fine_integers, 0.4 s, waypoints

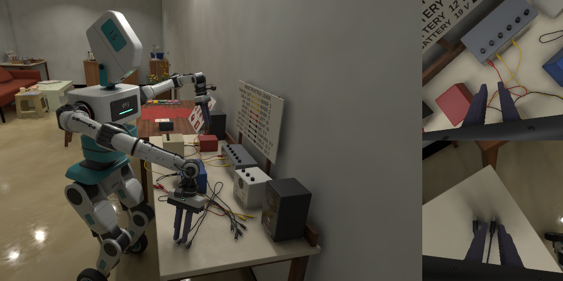R 615 -351 22, -4 -26 -97, -99 13 0, 23. L 452 344 238, 26 0 -96, 0 -100 0, 23. Base. Camera 952 -1030 696, -31 88 -36, 94 34 4
61507,-35086,2195,19343,-22029,2539,2300,45192,34380,23764,-31133,21,-4167,2300,0,0,0

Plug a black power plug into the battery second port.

61515,-35062,1597,19482,-21945,2593,2300,45182,34340,23751,-31135,20,-4168,2300,-2,0,-3
